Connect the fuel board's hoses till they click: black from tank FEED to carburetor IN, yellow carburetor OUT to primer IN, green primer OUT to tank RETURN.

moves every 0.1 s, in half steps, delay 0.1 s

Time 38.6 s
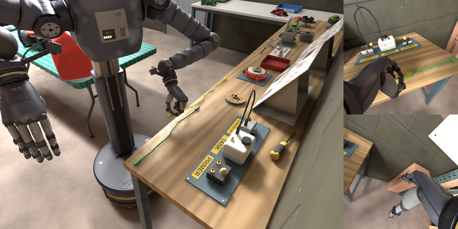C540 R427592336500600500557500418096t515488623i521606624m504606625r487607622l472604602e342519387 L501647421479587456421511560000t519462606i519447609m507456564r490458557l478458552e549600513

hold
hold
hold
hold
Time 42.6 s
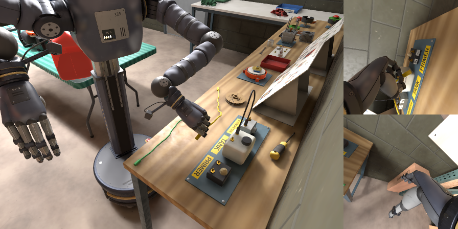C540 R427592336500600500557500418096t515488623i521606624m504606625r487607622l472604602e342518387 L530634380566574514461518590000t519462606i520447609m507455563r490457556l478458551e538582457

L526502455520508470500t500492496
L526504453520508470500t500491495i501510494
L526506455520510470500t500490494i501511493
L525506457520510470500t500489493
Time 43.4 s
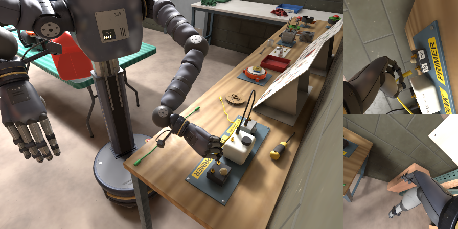C540 R427592336500600500557500418096t515488623i521606624m504606625r487607622l472604602e342518387 L542635362592535520478503597000t519462606i520447609m507455563r490457556l478458551e521581443

L506504491t500490494i501511493
Lt500493496i501507495
Lt499494497i500506496
hold
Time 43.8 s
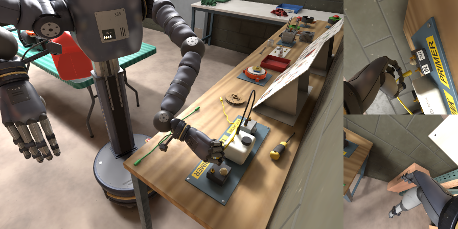C540 R427592336500600500557500418096t515488623i521606624m504606625r487607622l472604602e342518387 L543635361592533520478502598000t519462606i519447609m507455563r490457556l478458551e520582442

hold
hold
hold
hold
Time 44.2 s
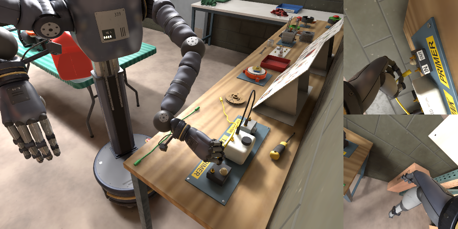C540 R427592336500600500557500418096t515488623i521606624m504606625r487607622l472604602e342518387 L543635361592533520478502598000t518462607i519447609m507455563r490457556l478458551e520582442

hold
hold
hold
L504508501511500497500
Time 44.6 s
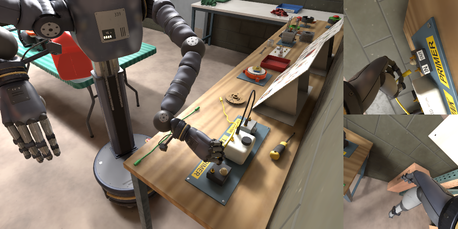C540 R427592336500600500557500418096t515488623i521606624m504606625r487607622l472604602e342518387 L543635361592533520478501598000t518462607i519447609m507455563r490457556l478458551e520582442

L508514502517500496500
L505516503513500497500
L504512501
L500512500
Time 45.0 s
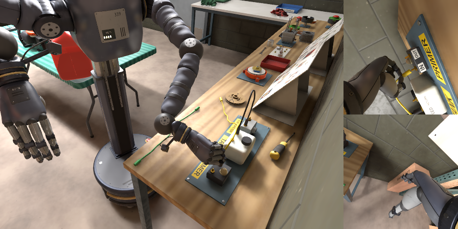C540 R427592336500600500557500418096t515488623i521606624m504606625r487607622l472604602e342518387 L544638362593529523478494597000t518462607i519447609m507455563r490457556l478458551e518583441

L500508500
L500506502
Lt500493496i501508495
Lt501492496i502509495
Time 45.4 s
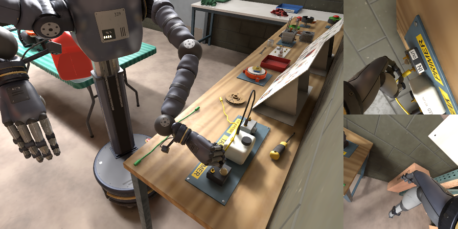C540 R427592336500600500557500418096t515488623i521606624m504606625r487607622l472604602e342518387 L544639362593529523478494597000t518462607i519447609m507455563r490457556l478458551e517584441

Lt500491495i502510494
L498504500t501489494i503511493
L492508498t500488493i501512492e495514503
L488512499e491520504
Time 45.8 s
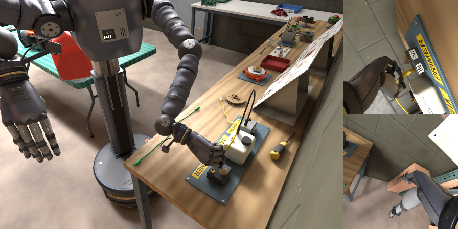C540 R427592336500600500557500418096t515488623i521606624m504606625r487607622l472604602e342519387 L544639362593529522478495597000t518462607i519447609m507455563r490457556l478458551e517585441

L489518501e491522504
L491526502e488522505
L496530501t501488493e488524505
L495538503e486526505
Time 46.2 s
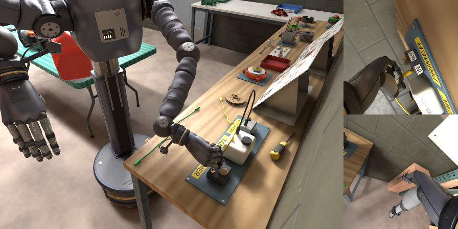C540 R426592336500600500557500418096t515488623i521606624m504606625r487607622l472604602e342518387 L543640362593528523478496597000t518462607i519447609m507455563r490457556l478458551e515588442

L493544502503502503500e486528507
L493548502e486528507
L493548502e488528507
L497538503e494522509
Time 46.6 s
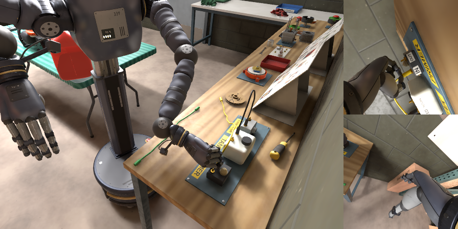C540 R426592337501600500557499418096t515488623i521606624m504606625r487607622l472604602e342518387 L542641362594528522478496598000t518461607i519446609m507455563r490457556l478458551e514591443

L500522502e502516509
L500506500e507506506
L500500500
L500496500
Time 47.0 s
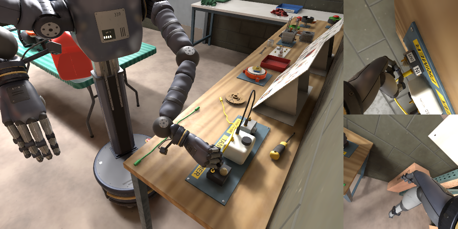C540 R427592336500600500557500418096t515488623i521606624m504606625r487607622l472604602e342519387 L542641361593529522479494598000t519461607i520447609m507455563r490457556l478458551e516591444

hold
Lt500490494i501511493
Lt500493496i501508495
Lt500492495i501509494
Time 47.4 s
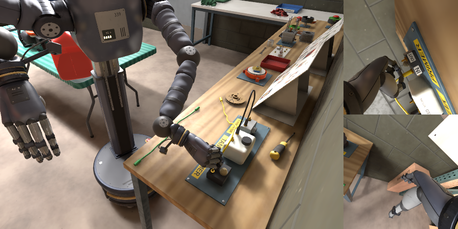C540 R427592336500600500557500418096t515488623i521606624m504606625r487607622l472604602e342519387 L542641362593529522479494598000t519461607i521447609m507455563r490457556l478458551e516591444

Lt500493496i500508495
Li499507495
Lt498495497i498506496
Lt499499498i499502497m500501503r500501502l500501501
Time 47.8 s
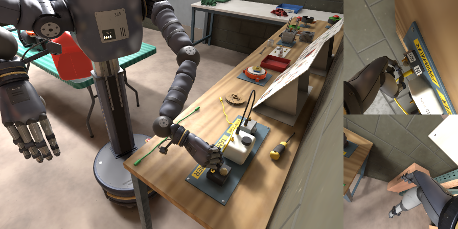C540 R427592336500600500557500418096t515488623i521606624m504606625r487607622l472604602e342518387 L542641362593529522479494598000t519461606i520446609m507455563r490457556l478458551e516591444

L500500500t498507501i498494499m500502507r500501504l501502505
L498498500t499511500i498488499m500500508r500503507
L488494499t499512501i498487500m500501508r500502507
L461492492t500507500r500501505l500500502e477510494
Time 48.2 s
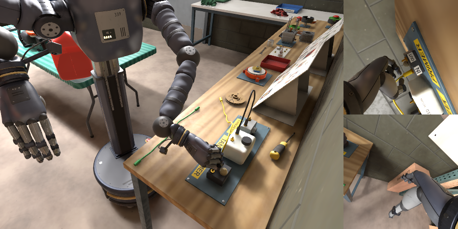C540 R427592336500600500557500418096t515488623i521606624m504606625r487607622l472604602e342518387 L542640362593529522479494597010t518471606i518436608m507456571r490460563l479461556e516591444

L439486487t500502500i499497500r500500502l500500502e464512489
L452464494r500500502
L478438505500500500500l500500502
L498418516503502505500
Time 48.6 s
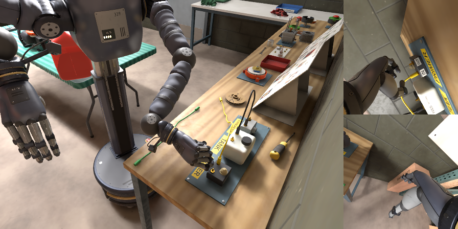C540 R426592335500600500557500418096t515488623i521606624m504606625r487607622l472604602e342518387 L532632360593529522479494598013t518473606i517433608m507457574r490460566l478461558e514591443

L503412521506506510500
L507420529513512516500l501500501
L509432531517516521500
L510446534518518525500e567464538
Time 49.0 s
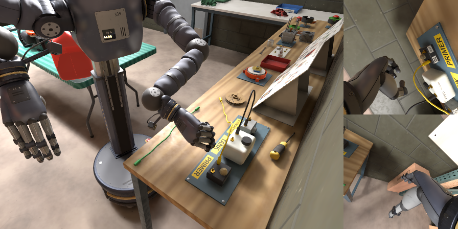C540 R427592336500600500557500418096t515488623i521606624m504606625r487607622l472604602e342518386 L533616366591538517488484598013t518473606i517433608m507457574r490460566l479461559e528583448

L514460535520520526500
L517474537520520526500
L517482539518518525500
L516486541518518525500
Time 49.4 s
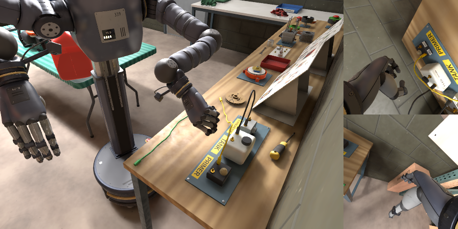C540 R427592336500600500557500418096t515488623i521606624m504606625r487607622l472604602e342518387 L536610373585552510507470595013t518473606i517433608m507457574r490460566l479461559e540578458

L516490543518520525500
L516494543518520525500
L517498546520520526500
L517502548520518526500
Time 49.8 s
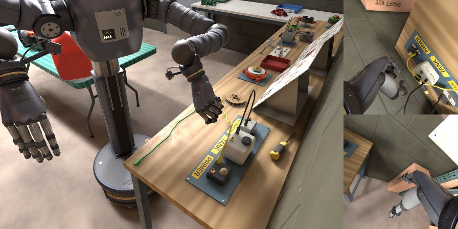C540 R427592336500600500557500418096t515488623i521606624m504606625r487607622l472604602e342518387 L539609382575566506528460587013t518473606i517433608m507457574r490460566l479461559e548576468

L516504550518518525500
L516506550518520525500
L518508552518520525500
L517510554520518526500
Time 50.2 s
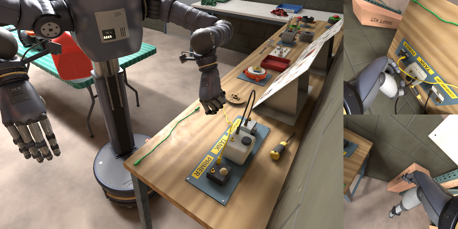C540 R427592336500600500557500418096t515488623i521606624m504606625r487607622l472604602e342518387 L542611393563578506548456576013t518473606i517433608m507457574r490460566l479461559e554576479

L517512556520518526500
L519512556518520525500
L518516558518520525500
L518518560520520526500
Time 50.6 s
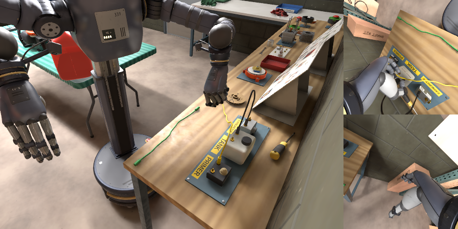C540 R427592336500600500557500418096t515488623i521606624m504606625r487607622l472604602e342518387 L545614405548587509566457562013t518473606i517433608m507457574r490460566l479461559e557576488

L518518560520520526500e509496535
L520520561520518526500
L521522561518518525500e508494533
L523526564518520525500e506498533
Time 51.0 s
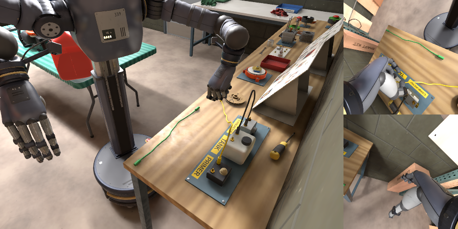C540 R427592336500600500557500418096t515488623i521606624m504606625r487607622l472604602e342519387 L548618419533593516582463545013t518473606i517433608m507457574r490460566l479461559e559575496

L523528564518520525500e504502526
L525534564520520526500
L525538564521520524500
L527544565521520524500
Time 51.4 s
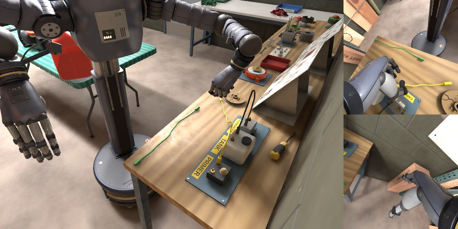C540 R427592336500600500557500418096t515488623i521606624m504606625r487607622l472604602e342519387 L553625433518595525593475527013t518473606i517433608m507457574r490460566l479461559e559577501

L527550565519520523500
L527560565518518525500
L527568563519518523500
L525576554517518521500
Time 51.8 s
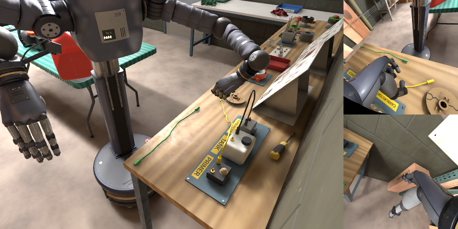C540 R427592336500600500557500418096t515488623i521606624m504606625r487607622l472604602e342519387 L559638447505593537599490511013t518473606i517433608m507457574r490460566l479461559e558582502

L520576544514516518500
L512564532509510513500
L509546521507506506500
L504526509503504503500
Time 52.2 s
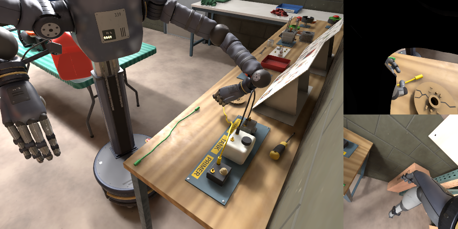C540 R427592336500600500557500418096t515488623i521606624m504606625r487607622l472604602e342519387 L562651455499590544600500503013t518473606i517433608m507457574r490460566l479461559e555587498

hold
L500500500
hold
L500502500500500500500
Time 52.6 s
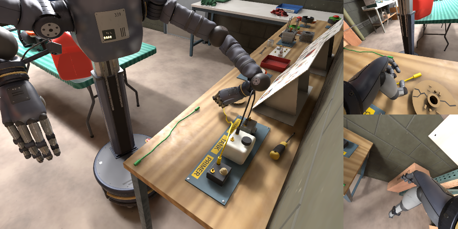C540 R427592336500600500557500418096t515488623i521606624m504606625r487607622l472604602e342519387 L562652455499590544600500502013t518473606i517433608m507457574r490460566l479461559e555588497

L498518500500500506500
L498536500499500510500
L498540500
L498532500
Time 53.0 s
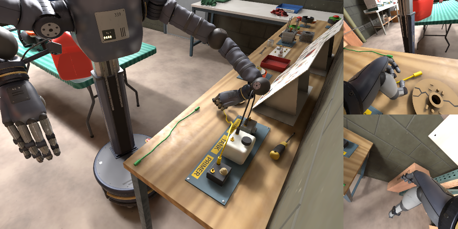C540 R427592336500600500557500418096t515488623i521606624m504606625r487607622l472604602e342519387 L561658455495590544600505502013t518473606i517433608m507457574r490460566l479461559e553591493

L496516499
L490504499
L479502501e503496513
L468502502t499500500
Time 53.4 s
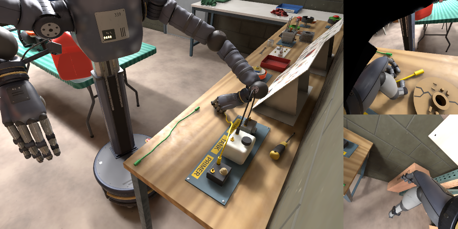C540 R427592336500600500557500418096t515488623i521606624m504606625r487607622l472604602e342519387 L559660455495590544600505502013t518473606i517433608m507457574r490460566l479461559e552591494

L460500504
L455500505500500502500
L460502502
L468500502
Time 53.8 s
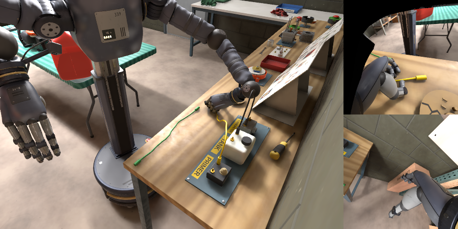C540 R427592336500600500557500418096t515488623i521606624m504606625r487607622l472604602e342518387 L551660455495590544600505502013t517473606i517433608m507457574r490460566l479461559e553592499

L483494502
L495486503
L509478515500506500500
L519476532500514500500
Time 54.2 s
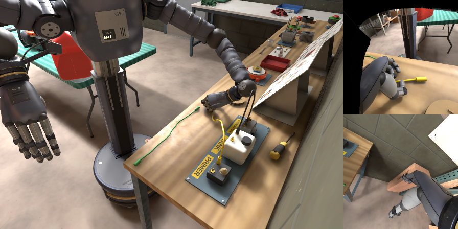C540 R427592336500600500557500418096t515488623i521606624m504606625r487607622l472604602e342518387 L549658457495590544600505500013t517473606i517433608m507457574r490460566l479461559e554591502

L521478540500518500500
L519484538500516500500
L512492524
L504498509502504500500
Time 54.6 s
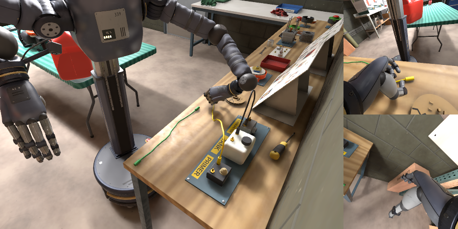C540 R427592336500600500557500418096t515488623i521606624m504606625r487607622l472604602e342518387 L553654464500590544599505490013t517473606i517433608m507457574r490460566l479461559e555588507

L500500500
hold
hold
hold
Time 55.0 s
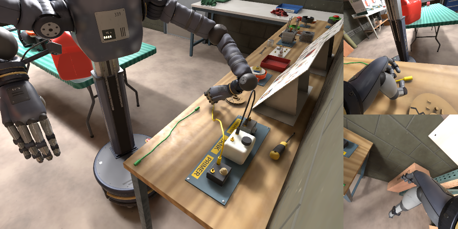C540 R427592336500600500557500418096t515488623i521606624m504606625r487607622l472604602e342518387 L553654464500590544599505489013t517473606i517433608m507457574r490460566l479461559e555589506

hold
hold
L500502500
L500506502496510499500
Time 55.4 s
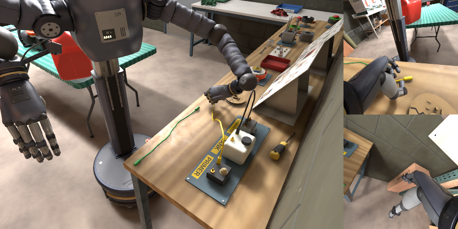C540 R427592336500600500557500418096t515488623i521606624m504606625r487607622l472604602e342518387 L553655464501590544599505488013t517473606i517433608m507457574r490460566l479461559e555589506

L497512503493522496500
L497516503491528494500
L498518501491528494500
L500522502495518497500
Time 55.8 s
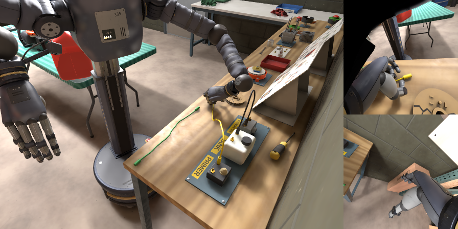C540 R427592336500600500557500418096t515488623i521606624m504606625r487607622l472604602e342518387 L553658464511592538596500471013t517473606i517433608m507457574r490460566l479461559e555589506

L500524500
L500516500
L500506500
hold
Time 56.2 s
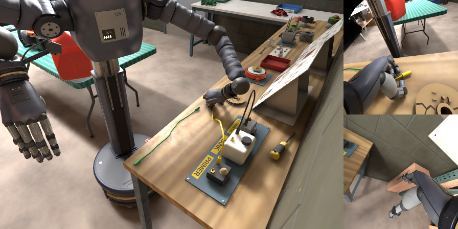C540 R427592336500600500557500418096t515488623i521606624m504606625r487607622l472604602e342518387 L553661464512592537595500468013t517473606i517433608m507457574r490460566l479461559e554590506

hold
Lt500496500i500504500
L502506500t500495500
Li500505500
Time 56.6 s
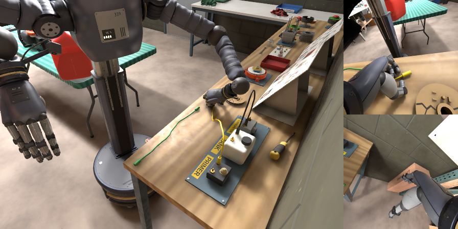C540 R427592336500600500557500418096t515488623i521606624m504606625r487607622l472604602e342518387 L553661464512592537595500468010t518471606i518436607m507457574r490460566l479461559e554590506

L500504502i501504501
Li501504501
L501506502t500498501i501504501
Lt500498500i500505500
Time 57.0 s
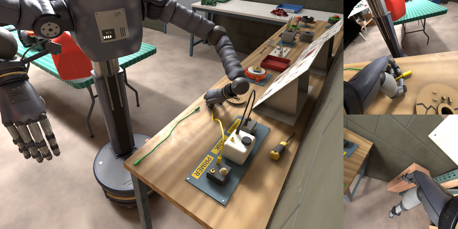C540 R427592336500600500557500418096t515488623i521606624m504606625r487607622l472604602e342518387 L553661464512592537595500468004t518468606i519440608m507457574r490460566l479461559e554590506

L501504502t500497500i500505500
Lt499497500i500505500
Lt499497501i500504501
Lt499497501i500504501
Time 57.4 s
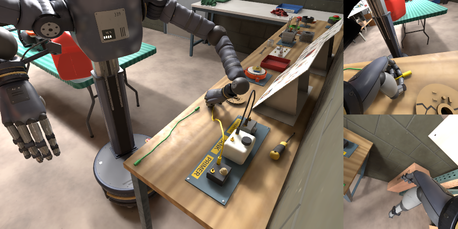C540 R427592336500600500557500418096t515488623i521606624m504606625r487607622l472604602e342518387 L553661464512592537595500468000t518465606i519446608m507457574r490460566l479461559e554590506

Lt500497501i501504500
Lt500496500i501505499
hold
L501496502t500500499i500501499
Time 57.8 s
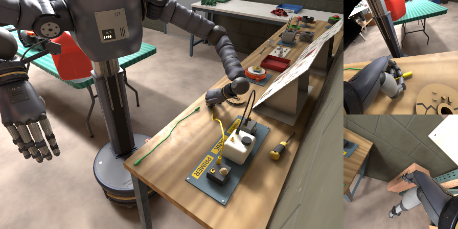C540 R427592336500600500557500418096t515488623i521606624m504606625r487607622l472604602e342518387 L553661464512592537595500468000t518464607i519448609m507457574r490460566l479461559e554590506

L501484502t500497498i501504497r500500499e507486504
L502466500t500494497i501506496m500500497r500500497l500500497e511478507
L500452500t500495498i501505497e513470507
L500446500t500497499i500504498m500500497r500500497e513466507
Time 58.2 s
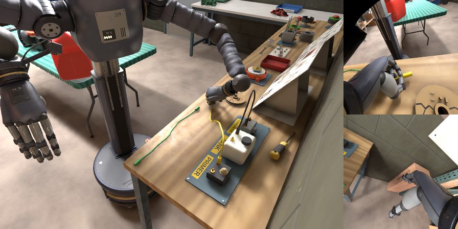C540 R427592336500600500557500418096t515488623i521606624m504606625r487607622l472604602e342519387 L553654464512592537595500468000t518463606i520448608m507457572r490460564l479460557e556586507

L500448502m500500497r500500497l500500498e511472507
L500468500m500500497l500499498e505486505
Lr500499498e502494500
L500500500m500499498l500499499
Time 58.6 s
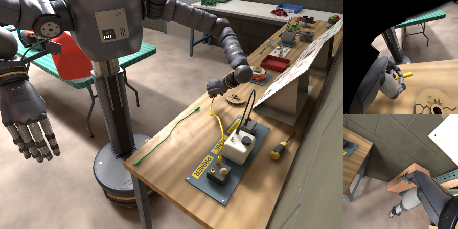C540 R427592336500600500557500418096t515488623i521606624m504606625r487607622l472604602e342518387 L553647464512592537595500468000t518464607i519448608m507457568r490460561l479460555e558582508

Lr500499499
hold
hold
hold
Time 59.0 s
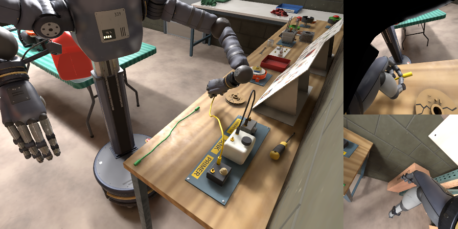C540 R427592336500600500557500418096t515488623i521606624m504606625r487607622l472604602e342518387 L553647464512592537595500468000t518464607i519448608m507456567r490459560l478459554e558582508

hold
L500498498
L504486491492496500500t500495498i501505497m500500499r499499498l500500499
L510472484481492501500t500494497i501506496m500500498l500500498
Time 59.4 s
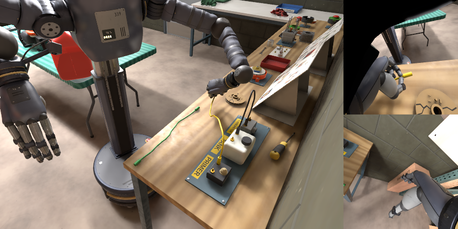C540 R427592336500600500557500418096t515488623i521606624m504606625r487607622l472604602e342518387 L553646464512593535595499469000t518464607i519448608m507456567r490459560l478459554e558581509

L516464477475490500500m500500497r500499497l500499498
L517466473471488501500l500499498
L519470468467488502500m500499498r500499498
L521474466465486501500
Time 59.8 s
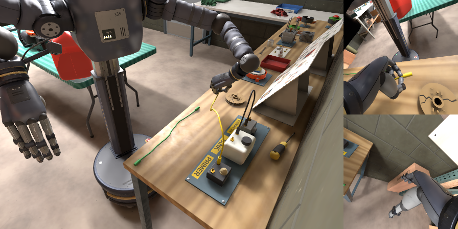C540 R427592336500600500557500418096t515488623i521606624m504606625r487607622l472604602e342518387 L557640457509598516597495478000t518463606i519448608m507455564r490458557l478458552e559578514

L522478464465486499500
L522482464465486499500
L521484466465486501500
L521484466465486501500m500500499
